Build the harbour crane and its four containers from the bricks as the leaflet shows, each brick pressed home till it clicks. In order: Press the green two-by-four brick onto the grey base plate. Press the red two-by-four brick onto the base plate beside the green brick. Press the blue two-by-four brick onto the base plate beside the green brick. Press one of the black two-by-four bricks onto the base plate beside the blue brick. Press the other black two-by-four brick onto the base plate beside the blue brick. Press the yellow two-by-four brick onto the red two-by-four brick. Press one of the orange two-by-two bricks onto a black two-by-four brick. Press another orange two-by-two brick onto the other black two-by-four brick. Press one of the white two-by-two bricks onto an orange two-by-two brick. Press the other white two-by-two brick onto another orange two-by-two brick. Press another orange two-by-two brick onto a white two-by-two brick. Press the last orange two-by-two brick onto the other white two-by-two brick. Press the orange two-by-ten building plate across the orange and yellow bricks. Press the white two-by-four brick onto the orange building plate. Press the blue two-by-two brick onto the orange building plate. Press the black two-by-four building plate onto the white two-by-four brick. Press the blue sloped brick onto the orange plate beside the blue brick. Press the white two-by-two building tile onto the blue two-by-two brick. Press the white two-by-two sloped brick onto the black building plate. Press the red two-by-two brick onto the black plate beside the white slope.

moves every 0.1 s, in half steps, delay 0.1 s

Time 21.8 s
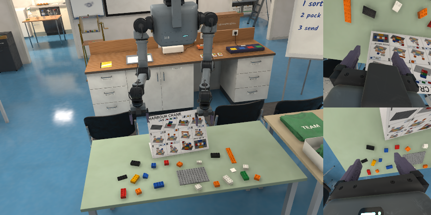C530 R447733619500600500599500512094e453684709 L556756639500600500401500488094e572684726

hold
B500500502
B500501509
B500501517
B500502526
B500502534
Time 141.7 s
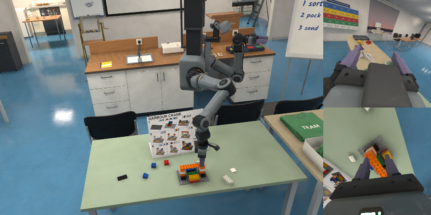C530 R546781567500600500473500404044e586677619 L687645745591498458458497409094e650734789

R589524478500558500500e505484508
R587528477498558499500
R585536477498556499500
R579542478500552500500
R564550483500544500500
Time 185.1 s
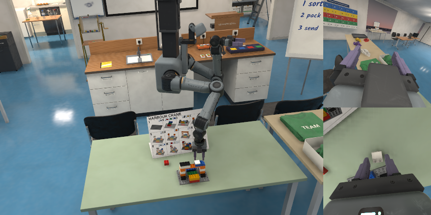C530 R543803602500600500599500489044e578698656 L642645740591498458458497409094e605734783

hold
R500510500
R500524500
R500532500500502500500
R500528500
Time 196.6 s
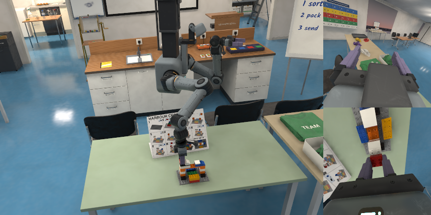C530 R512778569501600501512501401030e552676621 L642645740591498458458497409094e605734783

R500512500
R500516504
R499516506
R499514506500500500500
hold
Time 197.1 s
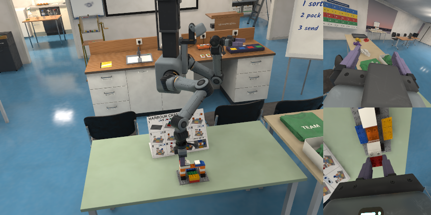C530 R512780569500600501512501401030e552677621 L642645740591498458458497409094e605734783

hold
R501508503500500500510
R500502500500500500507
hold
R500500500
hold
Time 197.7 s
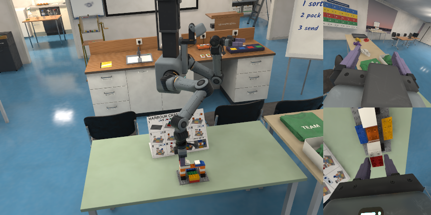C530 R512781569500600501512501401040e552677621 L642645740591498458458497409094e605734783

R500496500
R500482500
R499462502499500502533
R499448509
R499442521
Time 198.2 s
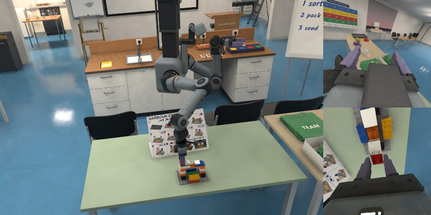C530 R512776569500600500512500401037e553675622 L642645740591498458458497409094e605734783

R496446533
R495452539
R496462533
R497474524
R499488513
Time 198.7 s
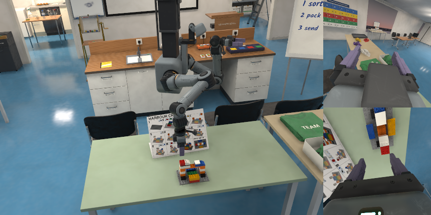C530 R511762578500600500512500401070e557667629 L642645740591498458458497409094e605734783

hold
hold
hold
hold
hold
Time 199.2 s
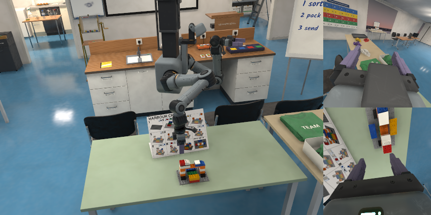C530 R511761579500600500512500401070e558666631 L642645740591498458458497409094e605734783

hold
hold
hold
hold
hold
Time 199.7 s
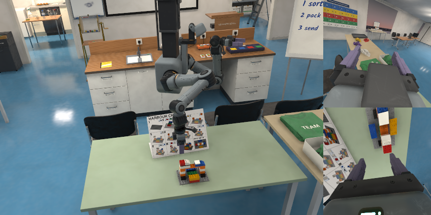C530 R511761579500600500512500401070e558666631 L642645740591498458458497409094e605734783

done
